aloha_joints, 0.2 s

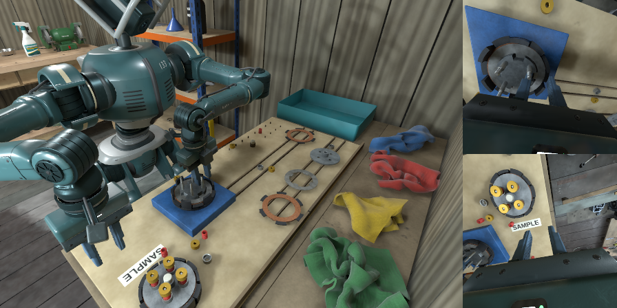R joints 95 63 -85 96 -87 100 -147, 462 -354 164, -1 -1 -100, 0 -100 1, 34. L joints 88 6 -90 97 88 -96 90, 373 -34 89, -1 12 -99, 1 99 12, 31. Torso joints 354. Base. Camera 822 -421 567, -54 63 -56, 76 65 -1
[1.536, 0.106, -1.577, 1.695, 1.543, -1.682, 1.578, 0.28, 1.659, 1.108, -1.488, 1.679, -1.516, 1.740, -2.564, 0.31, 0.354, 0.000, 0.000, 0.000]

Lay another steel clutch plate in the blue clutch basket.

[1.568, 0.106, -1.561, 1.697, 1.578, -1.697, 1.578, 0.34, 1.657, 1.110, -1.489, 1.681, -1.517, 1.737, -2.564, 0.31, 0.355, 0.000, 0.000, 0.000]
